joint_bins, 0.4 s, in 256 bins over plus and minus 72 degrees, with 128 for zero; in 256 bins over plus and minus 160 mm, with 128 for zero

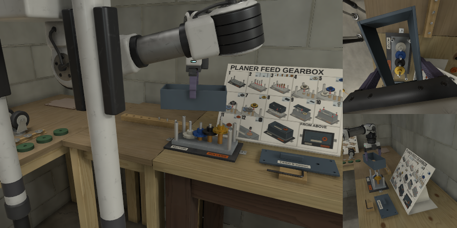R joints 89 101 -79 125 106 -92 112, 585 -158 199, 0 1 -100, 96 27 0, 97. Torso joints 642. Base. Camera -237 -459 399, 86 41 -31, 42 -91 -1

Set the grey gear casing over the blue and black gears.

133 127 122 122 123 130 141 202 129 128 128 128
